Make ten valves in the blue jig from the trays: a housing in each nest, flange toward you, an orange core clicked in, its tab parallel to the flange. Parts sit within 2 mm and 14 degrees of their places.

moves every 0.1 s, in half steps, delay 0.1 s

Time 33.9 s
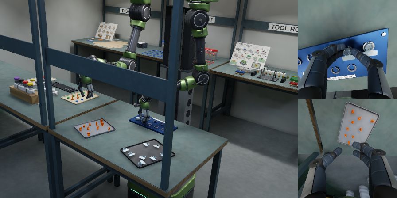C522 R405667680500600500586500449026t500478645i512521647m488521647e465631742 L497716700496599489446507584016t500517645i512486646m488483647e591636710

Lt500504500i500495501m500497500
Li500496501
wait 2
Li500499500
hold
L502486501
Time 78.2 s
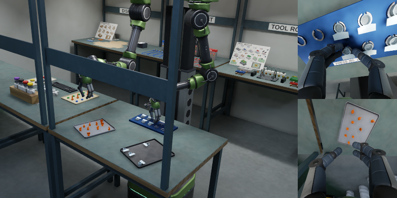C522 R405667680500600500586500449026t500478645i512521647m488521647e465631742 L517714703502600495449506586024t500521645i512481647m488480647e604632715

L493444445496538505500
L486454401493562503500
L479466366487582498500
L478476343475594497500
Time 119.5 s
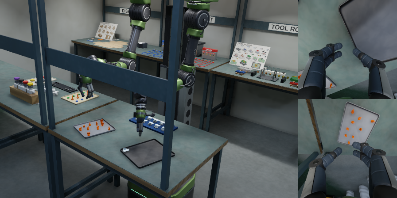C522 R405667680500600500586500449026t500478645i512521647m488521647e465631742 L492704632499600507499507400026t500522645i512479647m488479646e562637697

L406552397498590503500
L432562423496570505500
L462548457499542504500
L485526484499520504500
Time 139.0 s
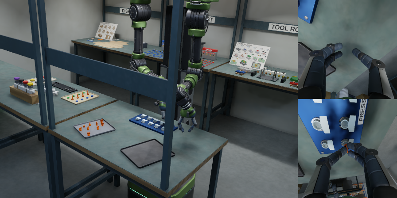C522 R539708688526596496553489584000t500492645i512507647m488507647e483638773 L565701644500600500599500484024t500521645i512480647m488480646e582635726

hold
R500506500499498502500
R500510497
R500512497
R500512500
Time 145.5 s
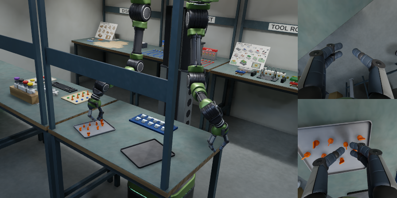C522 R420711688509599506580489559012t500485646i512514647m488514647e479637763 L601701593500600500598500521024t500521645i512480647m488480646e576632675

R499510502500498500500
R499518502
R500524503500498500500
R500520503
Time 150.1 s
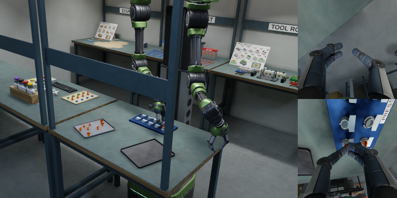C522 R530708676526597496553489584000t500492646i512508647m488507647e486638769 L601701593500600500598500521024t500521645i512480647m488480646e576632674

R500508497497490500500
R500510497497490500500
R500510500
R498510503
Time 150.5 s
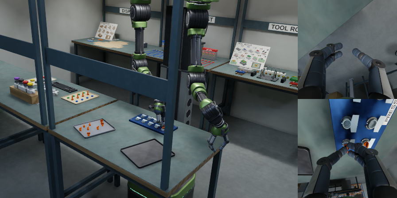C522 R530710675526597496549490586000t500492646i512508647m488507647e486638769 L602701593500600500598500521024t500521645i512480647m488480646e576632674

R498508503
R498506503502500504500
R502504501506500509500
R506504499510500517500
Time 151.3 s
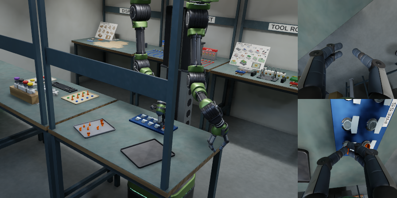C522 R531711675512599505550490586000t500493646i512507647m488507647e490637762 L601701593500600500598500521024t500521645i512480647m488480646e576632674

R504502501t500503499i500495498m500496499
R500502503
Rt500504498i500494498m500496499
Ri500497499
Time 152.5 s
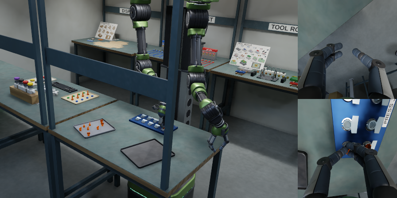C522 R531712675506599510551489585000t500493645i512506646m488506647e493636757 L601701593500600500598500521024t500521645i512480647m488480646e576632674

Rt500497500i500503500m500503500
Rt500496500i500504500m500504500 L499496502
Rt500493500i500507500m500506500
hold
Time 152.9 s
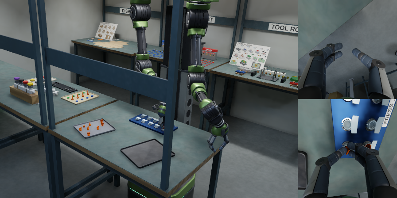C522 R531712675506599510551489585002t500490645i512509646m488510647e493636757 L601701593500600500598500521024t500521645i512480647m488480646e576632674

Rt500496500
L500498503
hold
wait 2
R500484503
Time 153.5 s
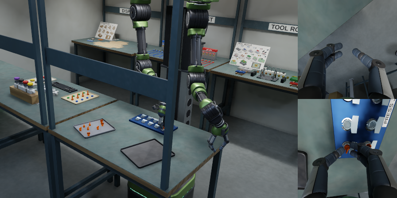C522 R531712675506599510551489585012t500485646i512514646m488514647e493636757 L601701593500600500598500521024t500521645i512480647m488480646e576632674

R499464502
R482454501500508500500
R457458501500520500500
R416468501500538500500
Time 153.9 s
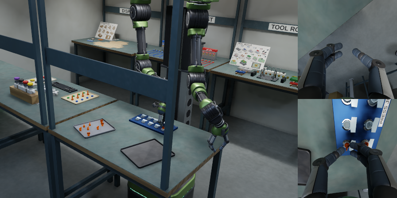C522 R530707674506599510553489584012t500485646i512514646m488514647e493636758 L602701593500600500598500521024t500521645i512480647m488480646e576632674

R378478501500552500500
R350486500500562500500
R340492500499566502500
R337496500499566502500
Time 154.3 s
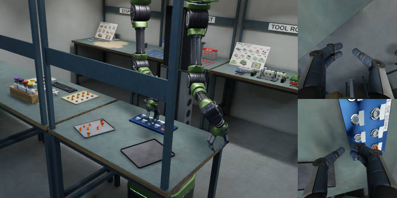C522 R510704674509599508575488565012t500485646i512514646m488514647e489637762 L601701593500600500598500521024t500521645i512480647m488480646e576632674

R337498500499566502500
R337500500499566502500
R335498499499568502500
R335498499500568503500
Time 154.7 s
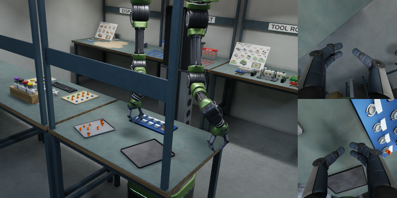C522 R486703674511599504592488537012t500485646i512514646m488514647e485637764 L601701593500600500598500521024t500521645i512480647m488480646e576632674

R335498499500568503500
R335500499502568501500
R336500497499566502500
R335508499499566502500
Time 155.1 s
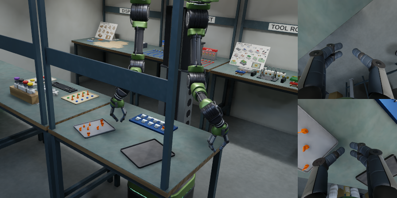C522 R456703673512599499599488494012t500485646i512514646m488514647e483637759 L601701593500600500598500521024t500521645i512480647m488480646e576632674

R336518497500566503500
R360532499502558501500
R390546499502548501500
R432540502499530502500
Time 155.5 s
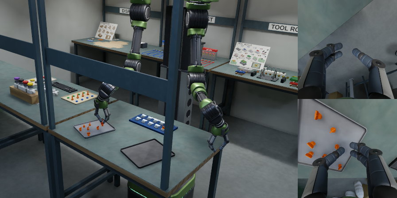C522 R430707673511599495591488459012t500485646i512514646m488514647e475634748 L601701593500600500598500521024t500521645i512480647m488480646e576632674

R466524503499516502500
hold
hold
hold
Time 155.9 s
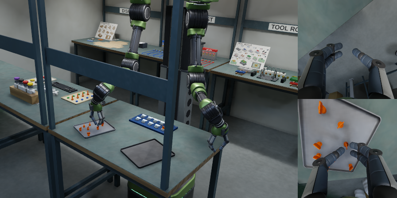C522 R424711673510599494586488450012t500485646i512514646m488514647e471632743 L601701593500600500598500521024t500521645i512480647m488480646e576632675

hold
hold
hold
R499500502
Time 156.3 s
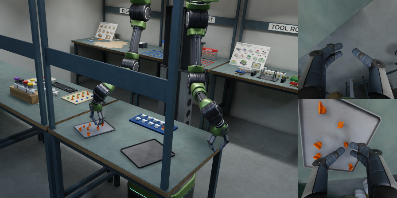C522 R424711673510599494586489450012t500485646i512514646m488514647e471632743 L601701593500600500598500521024t500521645i512480647m488480646e576632674

hold
L499496504
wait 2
L499498502
hold
R500504503500498500500
R500512503500492500500
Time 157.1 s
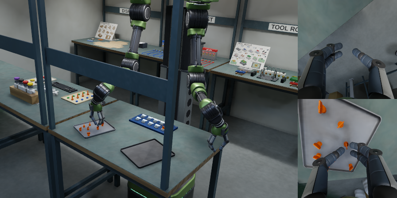C522 R424711672510599494586489450012t500485646i512514646m488514647e470632743 L601701593500600500598500521024t500521645i512480647m488480646e576632675

R500520503500486500500
R500522503
R500518503
R500512503
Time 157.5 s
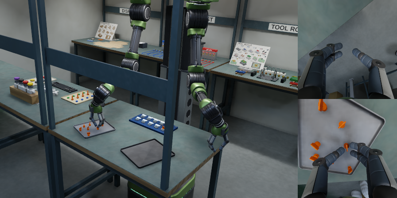C522 R424715673510599495589489456012t500485646i512514646m488514647e470632742 L601701593500600500598500521024t500521645i512480647m488480646e576632675

hold
hold
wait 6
Rt500505500i500495500m500494500
hold
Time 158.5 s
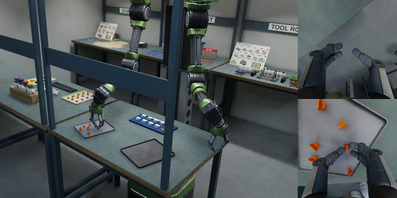C522 R424716673510599495589489456012t500485646i512514646m488514647e470632742 L601701593500600500598500521024t500521645i512480647m488480646e576632675

Rt500505500
Rt500505500i500495500m500494500
Rt500505500i500495500
Rt500503500i500495500
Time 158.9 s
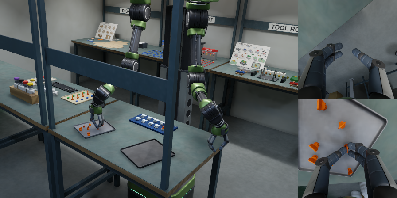C522 R424716673510599495589489456000t500491646i512509647m488507647e470632742 L601701593500600500598500521024t500521645i512480647m488480646e576632675

Rt500503499i500498499m500497499
Rt500506497i500496498m500495497
R500490503
R500468503t500507497i500494498m500493497
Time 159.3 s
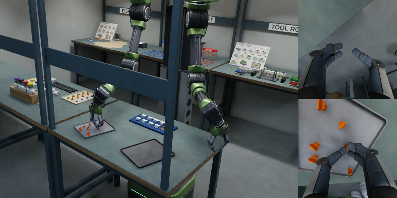C522 R424716673510599495589489456000t500492646i512508647m488507647e470632742 L601701593500600500598500521024t500521645i512480647m488480646e576632675

R508448506499496502500
R527440510497486500500
R559446518496474502500
R600460528493460503500
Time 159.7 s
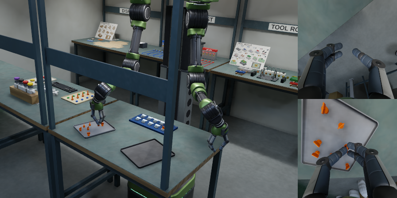C522 R427708673510599494591489460000t500492646i512508647m488506647e472633745 L601701593500600500598500521024t500521645i512480647m488480646e576632675

R633474535490448503500
R651486540490440503500
R655492541490438500500
R655498541491438499500
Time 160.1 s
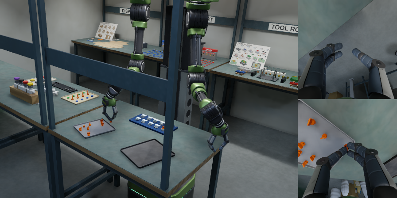C522 R445704677509599493598490484000t500492646i512508647m488506647e481637761 L601701593500600500598500521024t500521645i512480647m488480646e576632675

R655500541490438497500
R657502540490438497500
R657502540489438495500
R657502540489438495500
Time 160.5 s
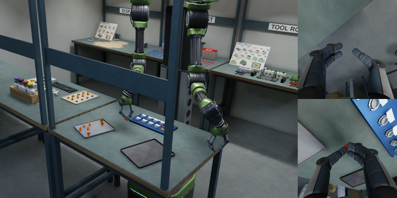C522 R471703684512599491598490520000t500492646i512508647m488506647e485638778 L601701593500600500598500521024t500521645i512480647m488480646e576632674

R658502541490438493500
R658502541490438493500
R658504541491438491500
R657508540493438490500
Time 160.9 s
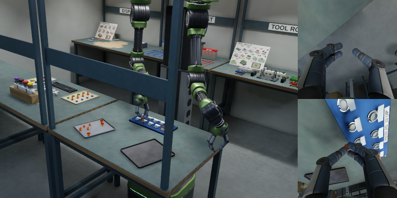C522 R501704691518598491582490557000t500492646i512508647m488506647e480636787 L601701593500600500598500521024t500521645i512480647m488480646e576632674

R646516537493440490500
R621524531494450491500
R585526522496462492500i500494497m500495498
R549518514
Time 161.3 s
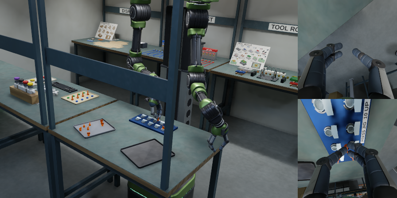C522 R522706695523597494561490578000t500492646i512508647m488506647e476636786 L601701593500600500598500521024t500521645i512480647m488480646e576632674

hold
hold
hold
R499500502500500500500
hold
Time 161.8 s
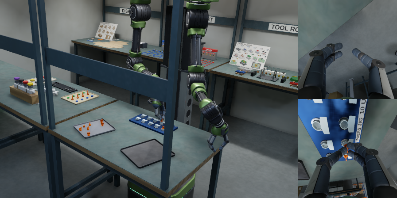C522 R528708697526596496553489584000t500492646i512508647m488506647e476636785 L601701593500600500598500521024t500521645i512480647m488480646e576632674

R500504500499496502500
R500510497497492500500
R500512497497490500500
R498512499
R499510502
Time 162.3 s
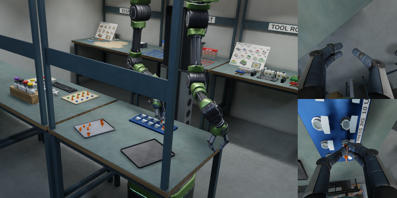C522 R528709696526597496551490586000t500492646i512508647m488506647e476636785 L601701593500600500598500521024t500521645i512480647m488480646e576632674

R498510503
R498506503500500503500
R500504503504500505500
R504502501509500514500
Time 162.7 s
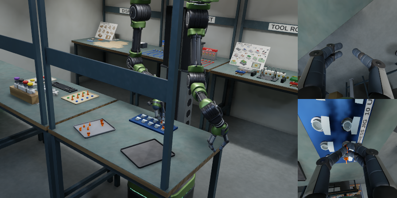C522 R528711696525597496549491586000t500492646i512508647m488506647e476637784 L601701593500600500598500521024t500521645i512480647m488480646e576632674

R507502497515500523500
R508502496519500529500
R509500494519500529500
R507502497515500521500
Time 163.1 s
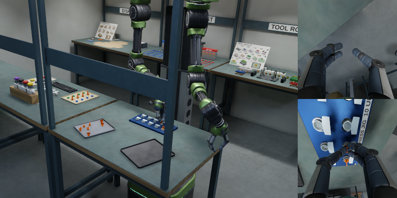C522 R528712696515599503550490586000t500492646i512508647m488506647e480637778 L601701593500600500598500521024t500521645i512480647m488480646e576632674

R504504501
hold
hold
hold
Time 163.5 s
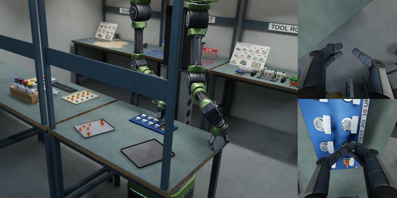C522 R529712695506599509551489585000t500492646i512507647m488506647e484638773 L601701593500600500598500521024t500521645i512480647m488480646e576632674

hold
hold
R500500503
hold
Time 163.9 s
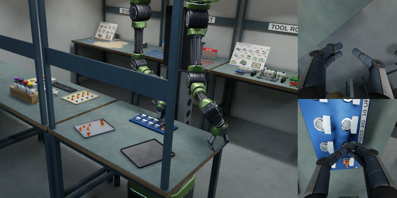C522 R529712695506599509551489585000t500492646i512507646m488506647e484638773 L601701593500600500598500521024t500521645i512480647m488480646e576632674

hold
hold
R500500503
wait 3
Rt500506498i500496499m500496499
Rt500502499i500498499m500498499
Rt500499500i500501500m500501500
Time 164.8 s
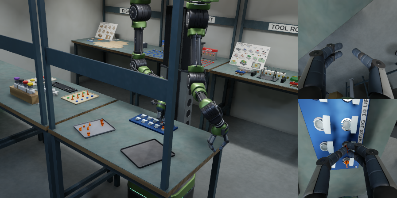C522 R529712695506599509551489585000t500492646i512508647m488506647e484638773 L601701593500600500598500521024t500521645i512480647m488480646e576632674

R499500502t500498500i500502500m500502500
Rt500497500i500503500m500503500
Rt500496500i500504500m500504500
Rt500495500i500505500m500506500
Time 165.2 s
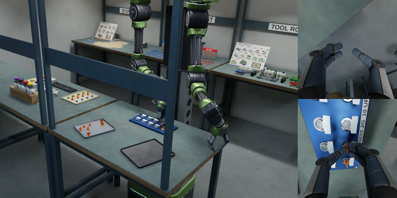C522 R529712695506599509551489585001t500490646i512509647m488508647e484638773 L601701593500600500598500521024t500521645i512480647m488480646e576632674

hold
Ri500502500
hold
hold
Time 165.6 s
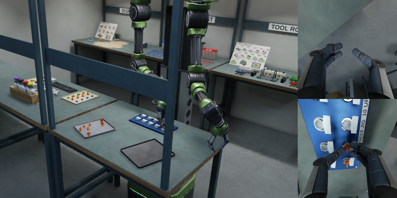C522 R529712695506599509551489585012t500485646i512514647m488514647e484638773 L601701593500600500598500521024t500521645i512480647m488480646e576632674

hold
R500496503
R499484504
R496468505499502502500
R479460505499514502500
R455462504500528500500
